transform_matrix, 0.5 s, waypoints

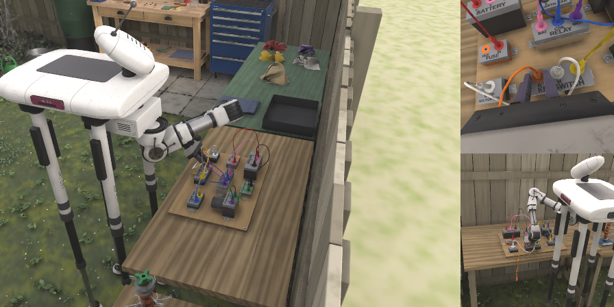R 357 306 879, 70 1 -72, 1 -100 0, 24. Base. Camera 868 -1113 1984, -21 79 -57, 96 29 4
matrix: 0.718 0.013 0.696 0.357 0.007 -1.000 0.011 0.306 0.696 -0.003 -0.718 0.879; gripper: 0.024
base: 0.000 0.000 0.000

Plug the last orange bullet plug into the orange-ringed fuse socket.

matrix: 0.798 0.014 0.603 0.331 0.011 -1.000 0.008 0.306 0.603 0.000 -0.798 0.918
